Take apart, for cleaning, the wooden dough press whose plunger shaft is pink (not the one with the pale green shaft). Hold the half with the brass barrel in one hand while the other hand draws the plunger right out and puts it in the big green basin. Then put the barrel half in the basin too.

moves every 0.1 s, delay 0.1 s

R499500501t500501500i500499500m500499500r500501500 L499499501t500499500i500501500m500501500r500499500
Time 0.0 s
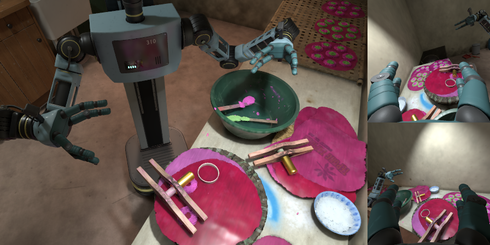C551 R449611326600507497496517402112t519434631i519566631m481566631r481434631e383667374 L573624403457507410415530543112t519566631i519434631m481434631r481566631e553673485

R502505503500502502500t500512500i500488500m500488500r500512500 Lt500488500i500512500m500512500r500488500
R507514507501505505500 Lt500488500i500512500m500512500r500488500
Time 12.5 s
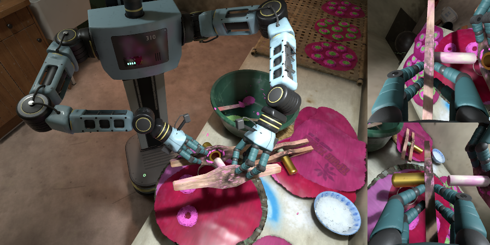C551 R513670346580557480520444420010t519488630i519515631m481515631r481489630e393630358 L540649322454567442479556580010t518514629i519487631m481487631r481513630e570595429

R499469501e501472500 L499470501e499474498
R499470501e501473500 L499471502t500465476m500549449e499474498
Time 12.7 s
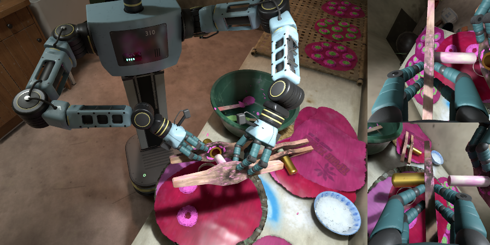C551 R513664346580557480520444420010t519488630i519515631m481515631r481489630e392624358 L540644322454567442479556580010t518514629i519487631m481487631r481513630e570590429

R499472501e501474500 L499472502e499475498
R498474501e501475500 L498474502e499476497
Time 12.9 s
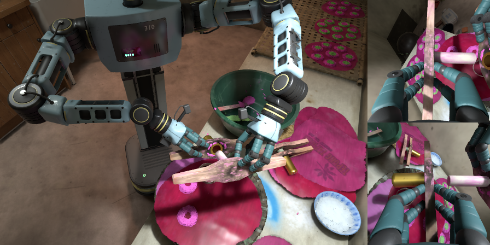C551 R513659346580557480520444420010t519488630i519515631m481515631r481489630e393620358 L540639322454567442479556580010t518514629i519487631m481487631r481514630e570585429

R498474501e501475500 L498474501e499477497
R498475501e501476500 L498475501e499477497
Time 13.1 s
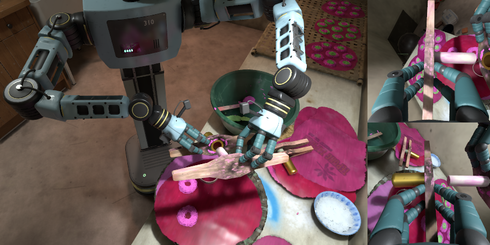C551 R513654346580557480520444420010t519488630i519515631m481515631r481489630e393615358 L540634322454567442479556580010t518514629i519487631m481487631r481514630e570581429

R499475501e501476500 L499475501e499477497
R499475501e501476500 L499474502e499477498
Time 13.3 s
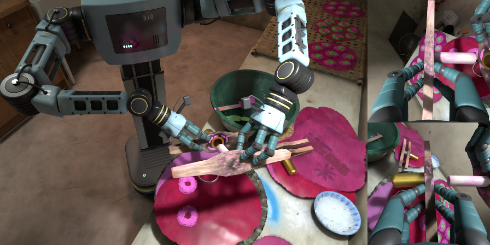C551 R513650346580557480520444420010t519488630i519515631m481515631r481489630e392610358 L540630322454567442479556580010t518514629i519487631m481487631r481514630e570576429

R499476501e501477500 L499476502e499479497
R498477501e501478500 L498476502e499480497
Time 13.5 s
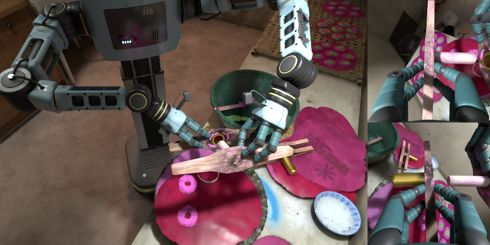C551 R513645346580557480520444420010t519488630i519515631m481515631r481489630e393606358 L540625322454567442479556580010t518514629i519487631m481487631r481514630e570572429

R498479502e501480500 L498479501e500481497
R498477502e501478500 L498476501e500479497
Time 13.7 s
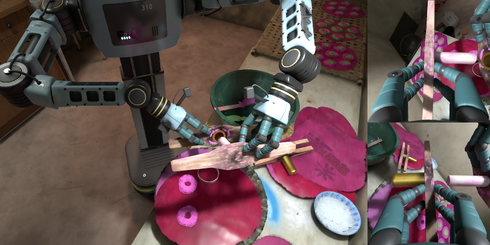C551 R513641346580557480520444420010t519488630i519515631m481515631r481489630e393602358 L540622322454567442479556580010t518514629i519487631m481487631r481514630e570568429

R498475501t500535476i500450444m500450448r500547455e501476500 L499475501e499477497
R499474501e501476500 L499474502500500500500e499477497
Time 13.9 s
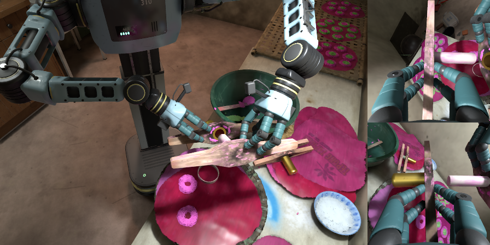C551 R513638346580557480520444420010t519488630i519515631m481515631r481489630e392598358 L540618322454567442479556580010t518514629i519487631m481487631r481514630e570564429

R499475501e501476500 L499475502e499477497
R499474501e501475500 L498474502e499477497
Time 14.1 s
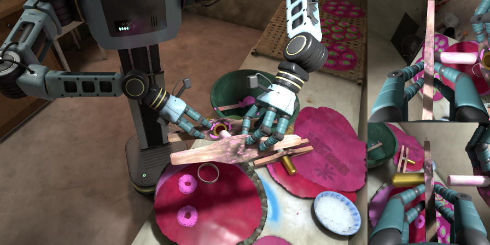C551 R513632346580557480520444420010t519488630i519515630m481515631r481489630e393592358 L540612322454567442479556580010t518514629i519487631m481487631r481514630e570557429

R498475501e501476500 L498475501e499477497
R498474502e501476500 L498474501e499477497
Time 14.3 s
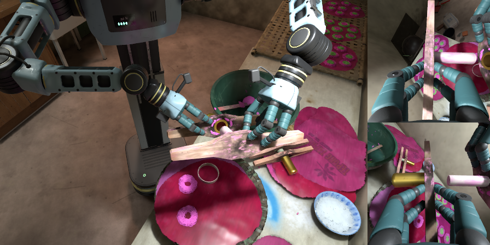C551 R513629346580557480520444420010t519488630i519515630m481515631r481489630e393590358 L540609322454567442479556580010t518514629i519487631m481487631r481514630e570555429

R498474502e501476500 L498474502e499477497
R498475502e501476500 L499475502e500478498
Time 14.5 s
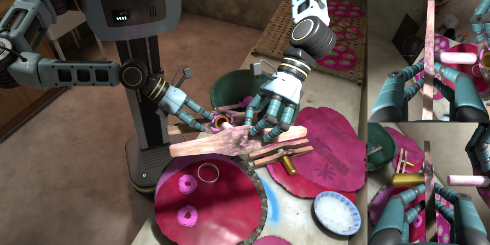C551 R513625346580557480520444420010t519488630i519515630m481515631r481489630e392585358 L540605322454567442479556580010t518514629i519487631m481487631r481514630e570551429

R498477501e501477500 L499476502e500478497
R499480501e502478500 L499479502e500479496
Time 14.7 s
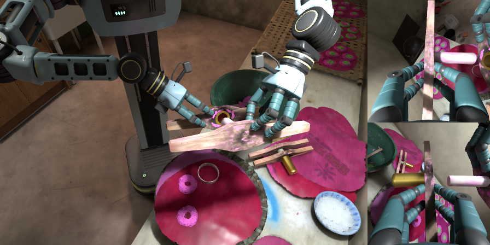C551 R513620346580557480520444420010t519488630i519515630m481515631r481489630e392581358 L540600322454567442479556580010t518514629i519487631m481487631r481514630e570547429

R499484501e502482500 L498483501e499483496
R499489502 L498490501e499490497
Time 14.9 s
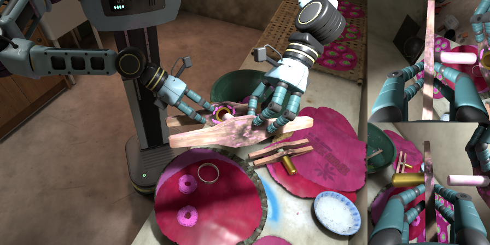C551 R513617346580557480520444420010t519488630i519515630m481515631r481489630e393577358 L540596322454567442479556580010t518514629i519487631m481487631r481514630e570542429

R498494502
hold
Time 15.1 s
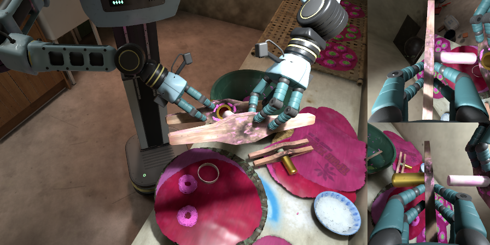C551 R513615346580557480520444420010t519488630i519515630m481515631r481489630e393574358 L540595322454567442479556580010t518514629i519487631m481487631r481514630e570540429

hold
L509501505500497500500
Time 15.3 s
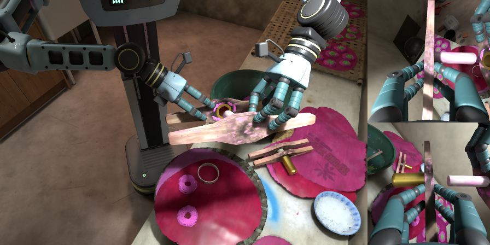C551 R513614346580557480520444420010t519488630i519515630m481515631r481489630e393574358 L540595321454567442479556580010t518514629i519487631m481487631r481514630e570540429

L522506509500494500500
L537511513501490501500
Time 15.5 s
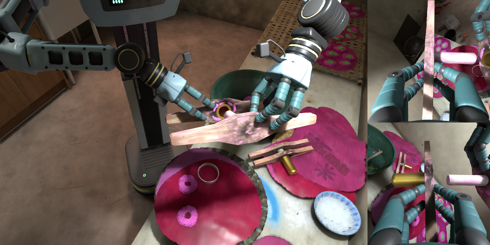C551 R513614346580557480520444420010t519488630i519515630m481515631r481489630e393574358 L542595322455567441478556580010t518514629i519487631m481487631r481514630e570540429

L548515516501488501500
L554517518501486502500
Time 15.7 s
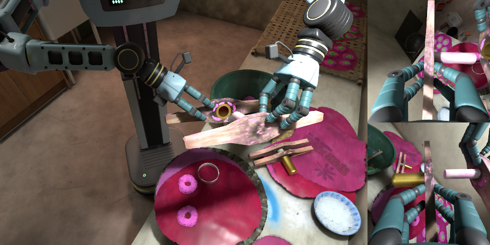C551 R513614346580557480520444420010t519488630i519515630m481515631r481489630e392574358 L549597324459567439473555579010t518514629i519487631m481487631r481514630e572541432

R499499501 L555519519501485501500
L553521521501484501500
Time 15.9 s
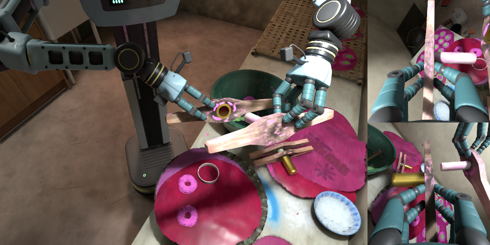C551 R513614346580557480520444420010t519488630i519515630m481515631r481489630e392574358 L560601327463567436465554576010t518514629i519487631m481487631r481514630e574543436

L550522525501483501500t500466477i500549449m500549448
L546524530502481502500
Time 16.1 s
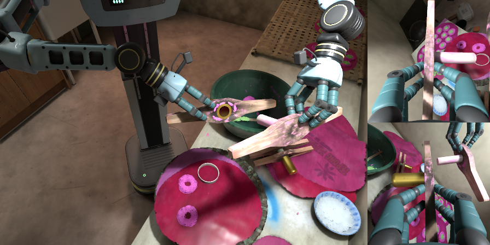C551 R513614346580557480520444420010t519488630i519515630m481515631r481489630e393574358 L570605331469567433457553573010t518514629i519487630m481487631r481514630e576545440

L541525535502480502500
L533527539502479501500e505499528
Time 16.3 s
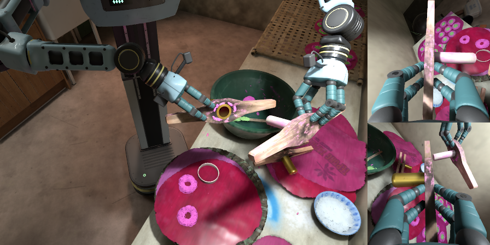C551 R513614346580557480520444420010t519488630i519515630m481515631r481489630e392574358 L578610336477568430448552568010t518514629i519487630m481487631r481514630e578547445

Ri500450443r500547456 L526528543501478501500e502492526
L518528545501478501500
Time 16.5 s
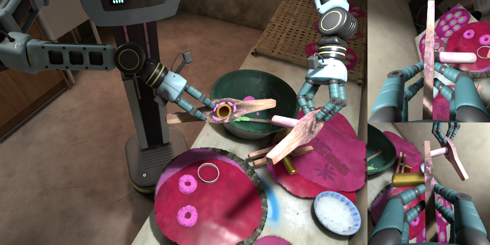C551 R513614346580557480520444420010t519488630i519515630m481515631r481489630e392574358 L585615343485568429439551561010t518514629i519487630m481487631r481514630e579547451

L512528547502478502500
L507528549502479502500
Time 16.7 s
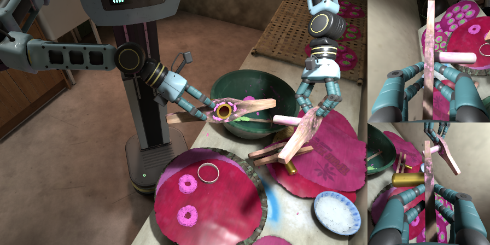C551 R513614346580557480520444420010t519488630i519515630m481515631r481489630e392574358 L588620351494568427431550552010t518514629i519487630m481487631r481514630e579545456

L505528551502478502500
L503528553502478502500
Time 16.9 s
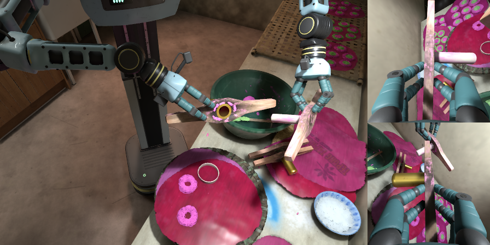C551 R513614346580557480520444420010t519488630i519515630m481515631r481489630e392574358 L590627361505569428423548541010t518514629i519488630m481487631r481514630e577537457

L502528555502478502500e487475482
L500528556503478501500e490485483
